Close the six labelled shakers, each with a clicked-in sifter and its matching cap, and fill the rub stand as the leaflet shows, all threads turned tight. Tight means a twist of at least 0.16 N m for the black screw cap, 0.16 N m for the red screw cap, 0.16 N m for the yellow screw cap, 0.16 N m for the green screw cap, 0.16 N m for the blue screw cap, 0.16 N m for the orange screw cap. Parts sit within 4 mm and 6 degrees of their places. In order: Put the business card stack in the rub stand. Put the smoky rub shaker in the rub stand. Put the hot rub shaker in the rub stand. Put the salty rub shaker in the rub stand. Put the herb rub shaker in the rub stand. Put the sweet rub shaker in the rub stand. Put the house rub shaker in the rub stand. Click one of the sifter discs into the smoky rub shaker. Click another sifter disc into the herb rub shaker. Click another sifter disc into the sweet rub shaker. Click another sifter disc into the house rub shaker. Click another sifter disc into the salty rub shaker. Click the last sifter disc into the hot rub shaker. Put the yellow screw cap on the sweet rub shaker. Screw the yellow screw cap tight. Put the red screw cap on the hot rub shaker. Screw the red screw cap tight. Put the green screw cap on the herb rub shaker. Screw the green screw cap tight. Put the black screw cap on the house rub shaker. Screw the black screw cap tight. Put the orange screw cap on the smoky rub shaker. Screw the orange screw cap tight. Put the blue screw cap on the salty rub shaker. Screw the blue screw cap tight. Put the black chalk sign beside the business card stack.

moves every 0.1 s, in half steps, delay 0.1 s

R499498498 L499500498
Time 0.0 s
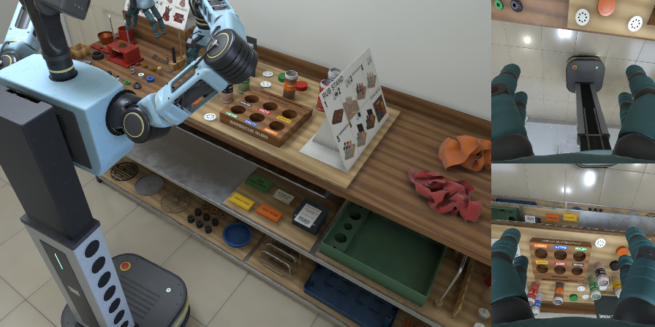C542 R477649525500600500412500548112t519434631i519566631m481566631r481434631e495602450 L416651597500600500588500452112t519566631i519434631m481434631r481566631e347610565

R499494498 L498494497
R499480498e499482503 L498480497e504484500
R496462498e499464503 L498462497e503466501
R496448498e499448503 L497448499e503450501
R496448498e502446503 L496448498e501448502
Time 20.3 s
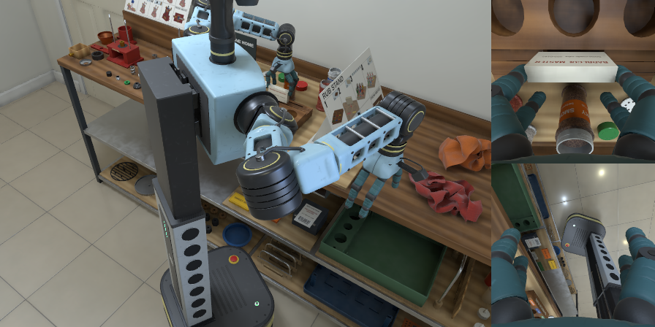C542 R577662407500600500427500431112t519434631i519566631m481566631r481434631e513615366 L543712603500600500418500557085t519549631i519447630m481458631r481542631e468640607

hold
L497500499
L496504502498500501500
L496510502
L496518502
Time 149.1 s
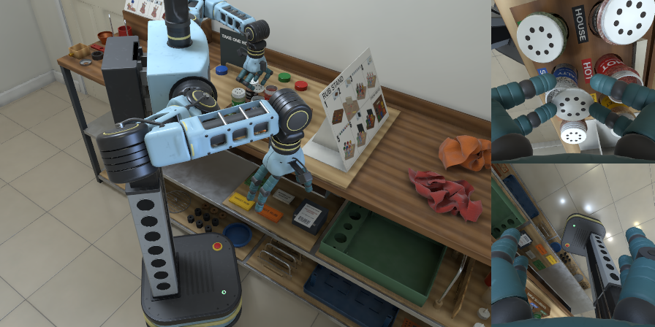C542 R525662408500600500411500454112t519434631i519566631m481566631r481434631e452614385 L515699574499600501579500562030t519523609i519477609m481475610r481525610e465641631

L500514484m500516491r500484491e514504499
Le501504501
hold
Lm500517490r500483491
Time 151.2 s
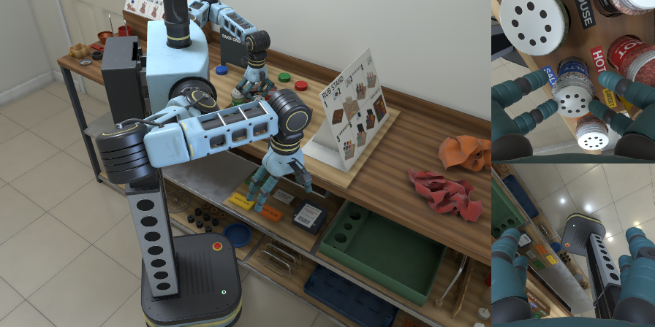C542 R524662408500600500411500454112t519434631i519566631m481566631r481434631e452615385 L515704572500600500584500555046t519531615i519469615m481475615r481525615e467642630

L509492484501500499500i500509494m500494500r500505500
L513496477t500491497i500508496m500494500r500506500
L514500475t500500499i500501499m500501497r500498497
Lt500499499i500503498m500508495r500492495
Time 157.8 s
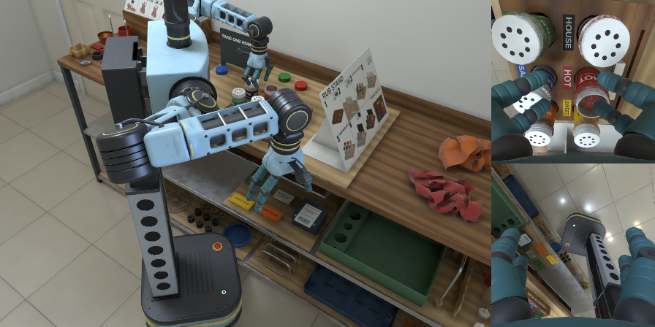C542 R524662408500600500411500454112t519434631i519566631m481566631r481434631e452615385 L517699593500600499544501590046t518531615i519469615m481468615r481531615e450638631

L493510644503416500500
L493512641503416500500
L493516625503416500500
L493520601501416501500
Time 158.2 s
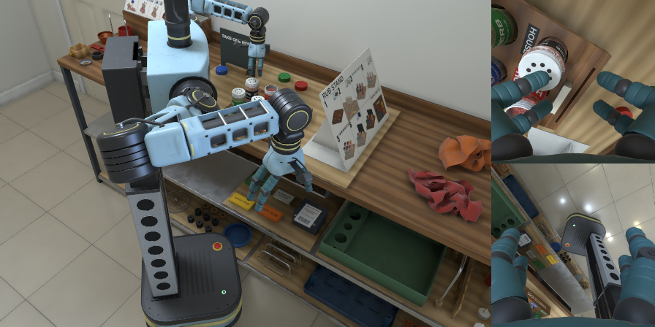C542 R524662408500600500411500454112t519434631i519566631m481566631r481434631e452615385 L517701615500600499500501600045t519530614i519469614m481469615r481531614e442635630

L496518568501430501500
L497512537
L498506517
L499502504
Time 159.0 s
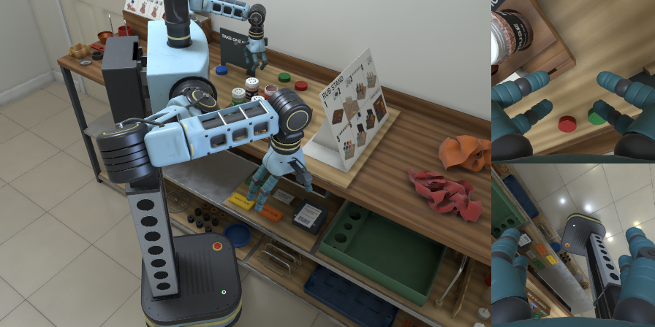C542 R524662408500600500411500454112t519434631i519566631m481566631r481434631e452615385 L516704627500600500464500593045t519530614i519469614m481469615r481531614e441635630

B497502498
B489508492
B479517483
B468525475
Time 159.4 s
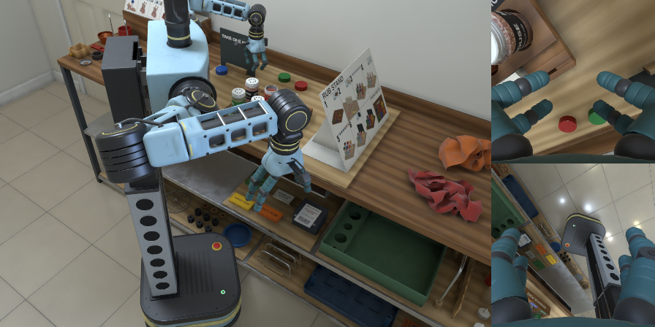C542 R519662408499600500410500456112t519434631i519566631m481566631r481434631e444615388 L516704626499600500466500594045t519530614i519469614m481469615r481531614e439635632

B460532469
B454537464
B451540461
B450541460
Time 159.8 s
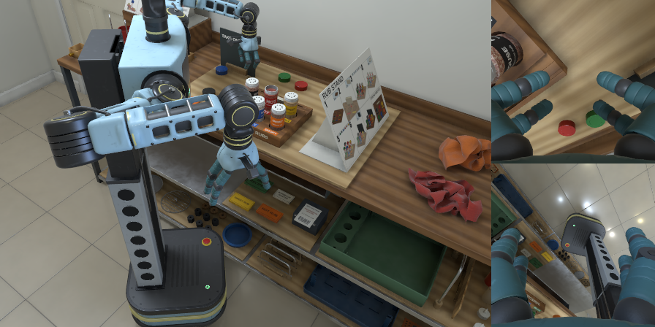C542 R487661414500600500406500465112t519434631i519566631m481566631r481434631e412615401 L506703632500600500476500597045t519530614i519469614m481469615r481531614e432635644

B451540462
B455536465
B461531470
B470524476
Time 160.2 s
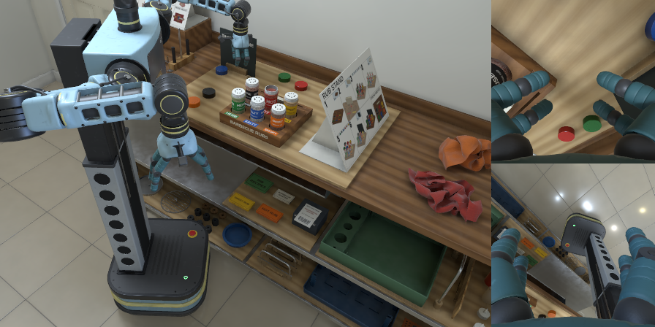C542 R457661423500600500403500475112t519434631i519566631m481566631r481434631e382615417 L498704638500600499486501599045t519530614i519469614m481469615r481531614e426635658

B480516484
B491507493
hold
hold
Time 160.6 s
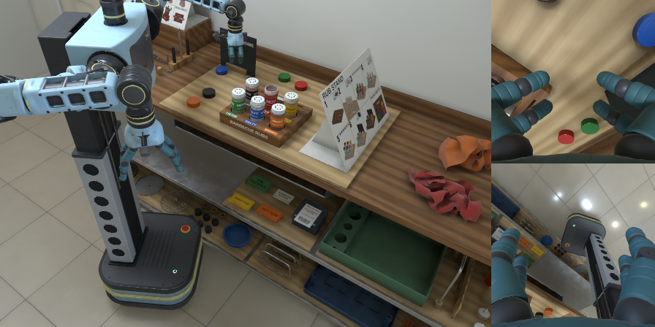C542 R449661426501600500403500477112t519434631i519566631m481566631r481434631e374615422 L496704640500600499489501599045t519530614i519469614m481469615r481531614e425635662

hold
hold
hold
hold
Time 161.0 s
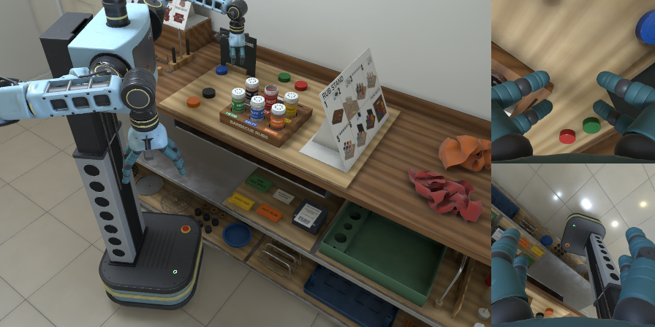C542 R450662425500600500403500477112t519434631i519566631m481566631r481434631e374615422 L497704639500600500489500599045t519530614i519469614m481469615r481531614e425635661

hold
hold
hold
hold
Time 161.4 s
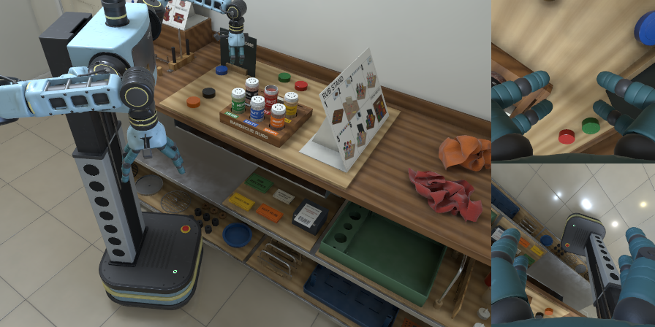C542 R450662425500600500403500477112t519434631i519566631m481566631r481434631e374615422 L497704639500600500489500599045t519530614i519469614m481469615r481531614e425635661

hold
R497502501 L497502501
R498516499e500516500 L498514499e500516500
R498534499e500534500 L498534499e500534500
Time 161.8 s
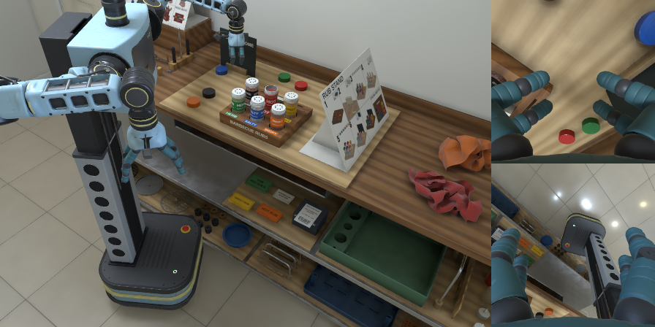C542 R450662426500600500403500477112t519434631i519566631m481566631r481434631e374615422 L496704639500600500489500599045t519530614i519469614m481469615r481531614e425635661

R498552499e500550500 L498552499e500550500
R498562499e500556500 L500564500e502556501
R498564499e499556502 L500564500e502556501
R498558499e500558500 L498558499e500558500
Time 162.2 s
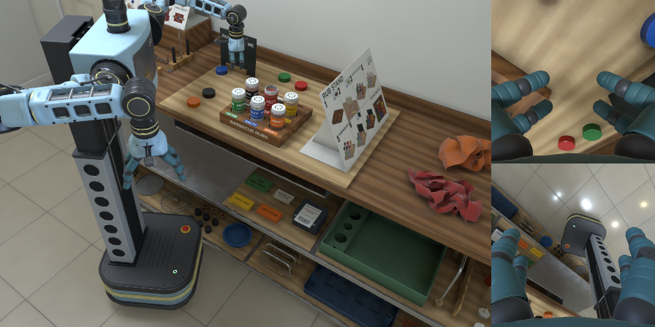C542 R450670425500600500403500477112t519434631i519566631m481566631r481434631e373623422 L497712639500600500489500599045t519530614i519469614m481469615r481531614e425643661

R497544501e500554500 L497544501e497554501
R499526502
hold
R498504499 L498502499
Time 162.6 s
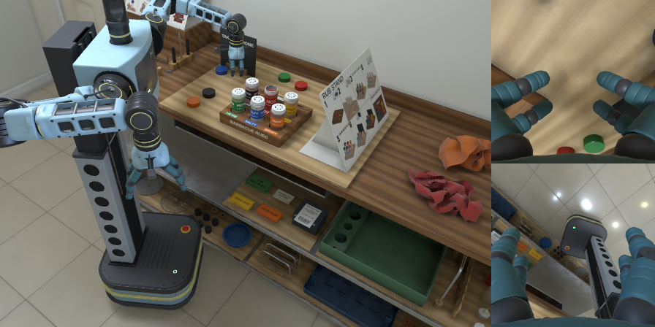C542 R450676426500600500403500477112t519434631i519566631m481566631r481434631e374630422 L496719639500600500489500599045t519530614i519469614m481469615r481531614e425650661

hold
hold
hold
L499468502500492500500
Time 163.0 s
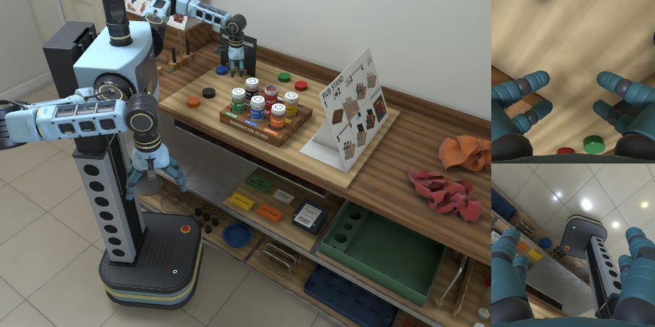C542 R450677426500600500403500477112t519434631i519566631m481566631r481434631e374630422 L496719639500600500489500599045t519530614i519469614m481469615r481531614e425650661

L501434507500484500500
L503396517500474500500
L504376531500466500500
L508372554500462500500
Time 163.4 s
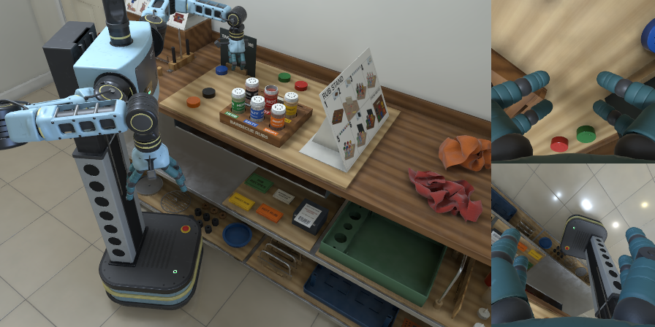C542 R450677426500600500403500477112t519434631i519566631m481566631r481434631e374630422 L497706641500600500478500597045t519530614i519469614m481469615r481531614e423649661

L514378574500460500500
L517398599500460500500
L521418616502458501500
L525442632502458501500
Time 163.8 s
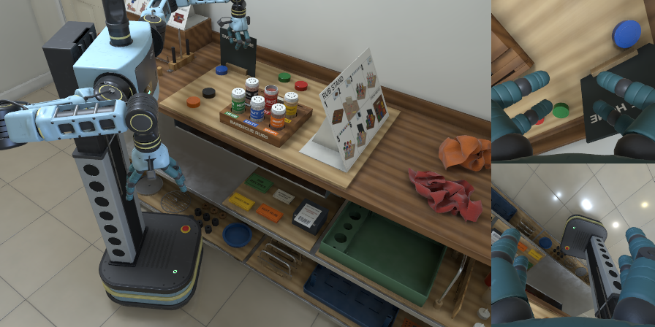C542 R450677425500600500403500477112t519434631i519566631m481566631r481434631e374630422 L500689655500600499457501590045t519530614i519469614m481469615r481531614e425649661

L528462642502458501500
L529480650502458501500
L528496651503458499500
L525518645503458499500
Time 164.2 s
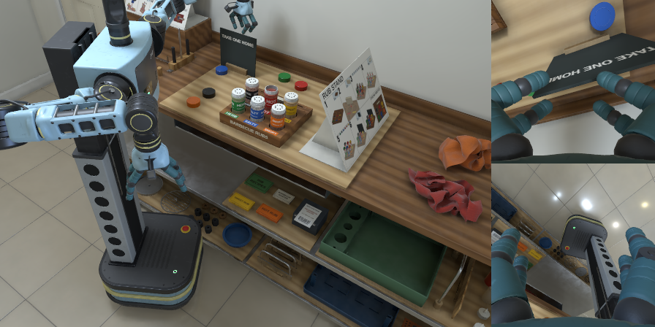C542 R450677426500600500403500477112t519434631i519566631m481566631r481434631e373630422 L505684678500600498438501578045t519530614i519469614m481469615r481531614e433650661

L522536633504458500500
L514554599504458500500
L509560565504462500500
L502546535504472500500
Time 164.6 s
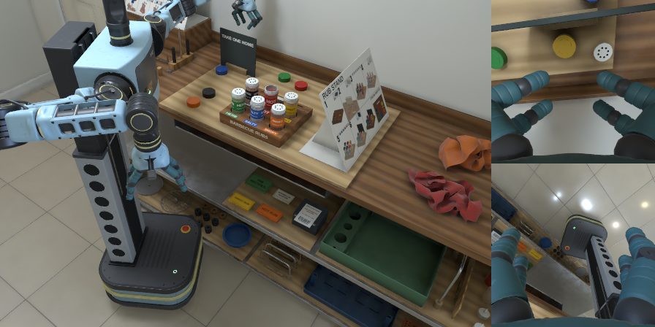C542 R450677426500600500403500477112t519434631i519566631m481566631r481434631e373630422 L508691695500600498422501563045t519530614i519469614m481469615r481531614e443652658

L500526518
hold
hold
L498500499503498499500
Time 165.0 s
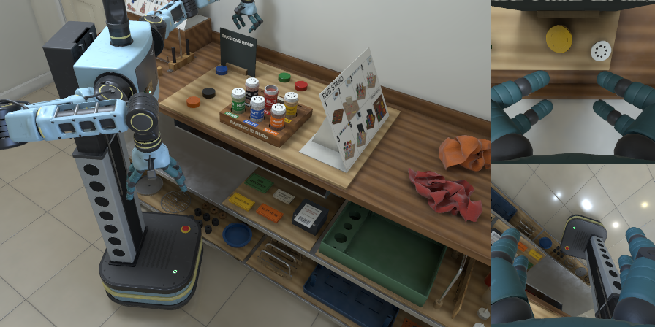C542 R450677426500600500403500477112t519434631i519566631m481566631r481434631e374630422 L508695697500600500418500557045t519530614i519469614m481469615r481531614e444652658

hold
hold
hold
L478488513500532500500
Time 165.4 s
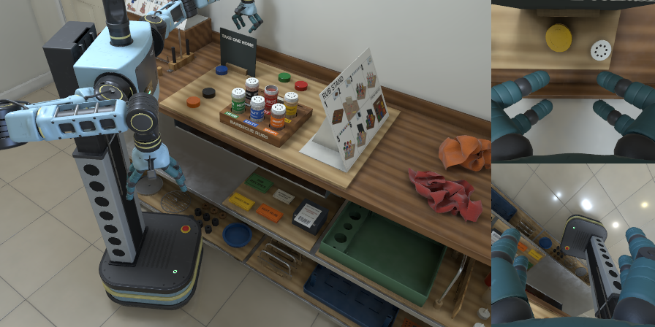C542 R450677426500600500403500477112t519434631i519566631m481566631r481434631e374630422 L508695697500600500418500557045t519530614i519469614m481469615r481531614e443652658

L457478527500564500500
L439474541500592500500
L430482545500598500500
L436514541500586500500
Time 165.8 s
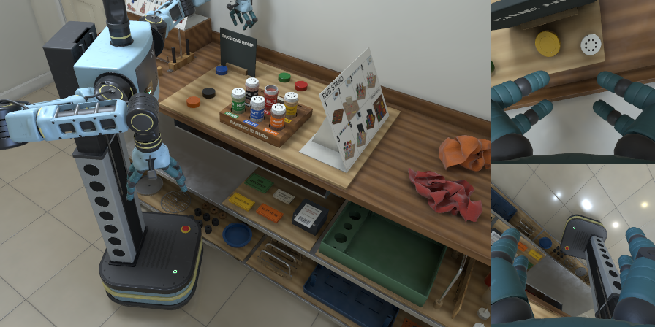C542 R450677426500600500403500477112t519434631i519566631m481566631r481434631e374630422 L501692702500600500446500584045t519530614i519469614m481469615r481531614e439651659

L450548533500566500500
L467586521500542500500
L481610511
L491626504
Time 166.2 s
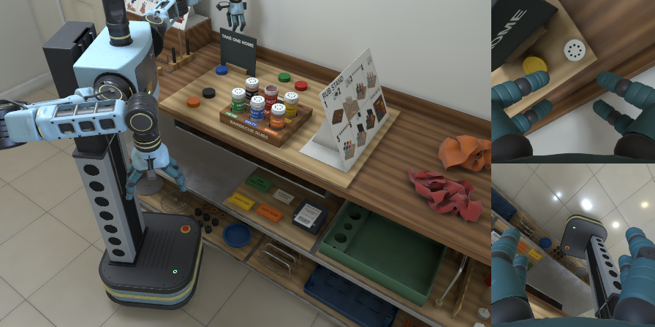C542 R450677426500600500403500477112t519434631i519566631m481566631r481434631e374630422 L495703707500600500473500596045t519530614i519469614m481469615r481531614e434651660

L496630500
L496628498
L496620498
L496602498
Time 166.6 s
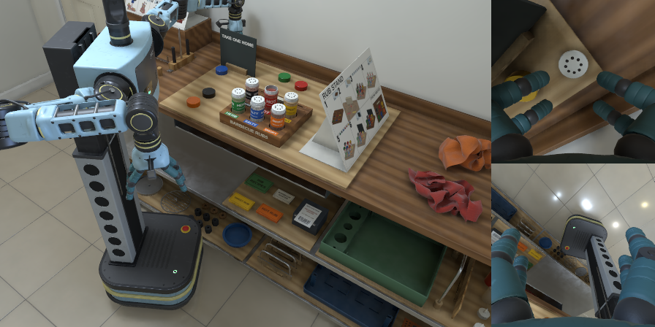C542 R450677426500600500403500477112t519434631i519566631m481566631r481434631e374630422 L494723707500600499474501597045t519530614i519469614m481469615r481531614e435654660

L497580501
L498552499
hold
hold
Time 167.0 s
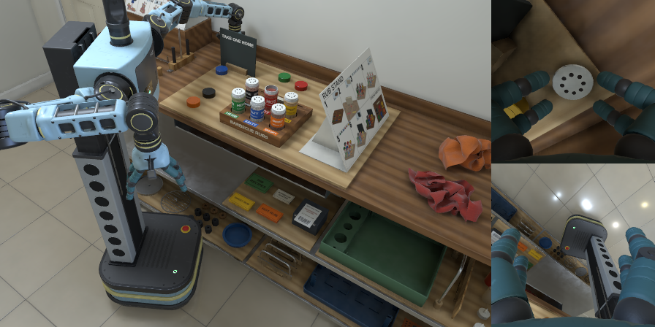C542 R450677426500600500403500477112t519434631i519566631m481566631r481434631e374630422 L494734707500600500474500597045t519530614i519469614m481469615r481531614e438657659

hold
hold
L498506499502500501500
L498516499
L498524499
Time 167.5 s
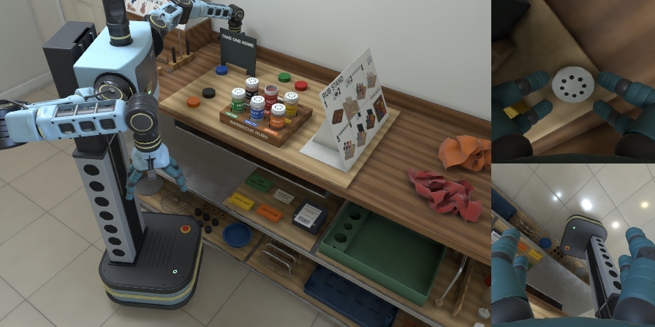C542 R450677426500600500403500477112t519434631i519566631m481566631r481434631e374630422 L494734707500600500474500597045t519530614i519469614m481469615r481531614e438658659

L498524499
hold
L501508498
hold
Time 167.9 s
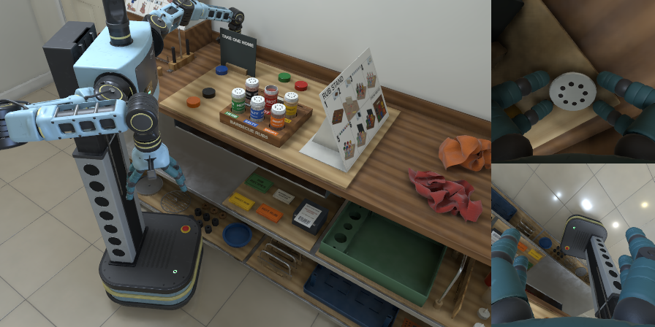C542 R450677426500600500403500477112t519434631i519566631m481566631r481434631e374630422 L494738707500600500474500597045t519530614i519470614m481470614r481530614e439659659

Lt500496496i500504496m500504496r500496496
hold
hold
Lt500497498i500503498m500503498r500497498
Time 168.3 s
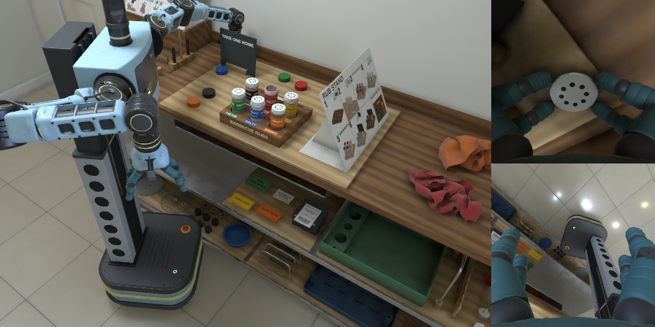C542 R450677426500600500403500477112t519434631i519566631m481566631r481434631e374630422 L494738707500600500474500597037t519526611i519473611m481473611r481527611e440659659

L496498498t500499500i500503498m500501500r500497498
Li500502499m500502499r500498499
Lt500497499i500505498m500506498r500495498
Lt500494497i500508497m500509496r500492497
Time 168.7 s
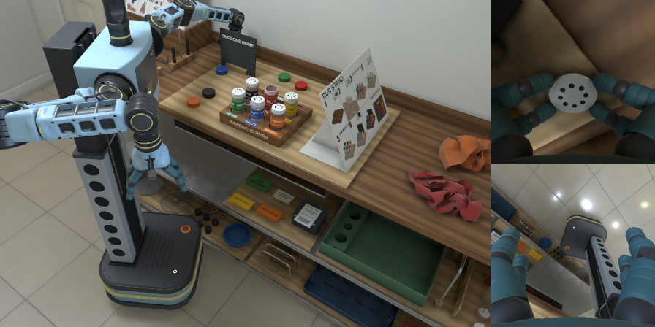C542 R450677426500600500403500477112t519434631i519566631m481566631r481434631e374630422 L494738707500600500474500597035t519526611i519475610m481475610r481525610e440659659

L498496499i500509497m500509496r500491497
L498482499r500492497
L498466499t500499500i500502499m500502499r500497499
L500444500t500497499i500504498m500504498r500496498
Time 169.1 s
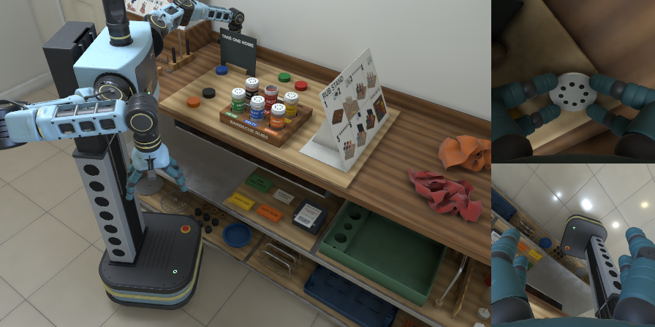C542 R450677426500600500403500477112t519434631i519566631m481566631r481434631e374630422 L494737707500600501474499597026t519522608i519480608m481480608r481521609e439658659

L500422500t500496499r500495498
L498398499t500496498i500505498m500505498r500494497
L499378497t500495498i500506497m500506497
L499364497i500507496m500507496r500493496
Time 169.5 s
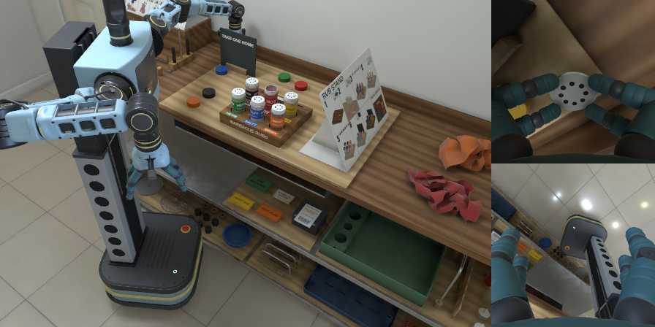C542 R450677426500600500403500477112t519434631i519566631m481566631r481434631e374630422 L494722707500600501474499597025t519521609i519479608m481479608r481521609e435654660

L499354497t500494497i500508496m500508496r500492496
L499352493
L502350483
L507358463499504502500
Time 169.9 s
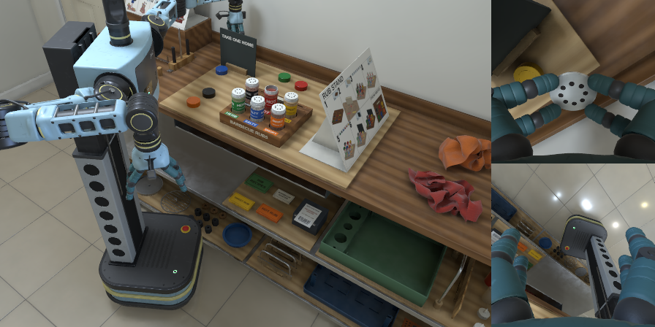C542 R450677426500600500403500477112t519434631i519566631m481566631r481434631e374630422 L495703706500600501474499597025t519521609i519479608m481479608r481520609e433651661

L515368440499508502500
L525392412499514502500
L531416390499520502500
L539446372500522500500
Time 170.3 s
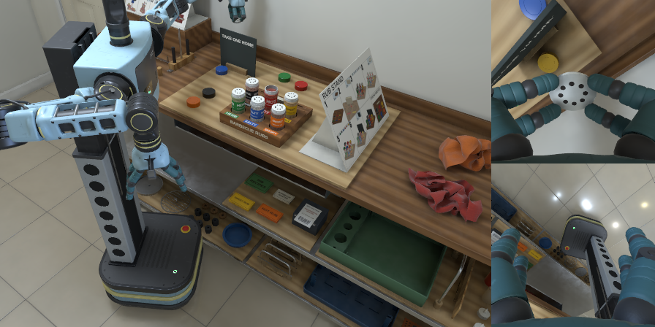C542 R450677426500600500403500477112t519434631i519566631m481566631r481434631e374630422 L498681695500600501480499598025t519521609i519479608m481479609r481520609e434649660

L540468361499524502500
L542490355497524501500
L543506354497524501500
L543518354497524501500
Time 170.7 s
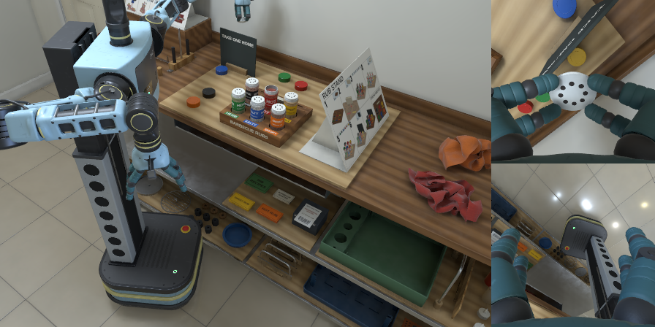C542 R450677426500600500403500477112t519434631i519566631m481566631r481434631e374630422 L504678676500600502491498600025t519521609i519479609m481479609r481520609e434649660

L543524354497524501500
L542528353496524500500
L542532353496524500500
L542534353496524500500e557516484
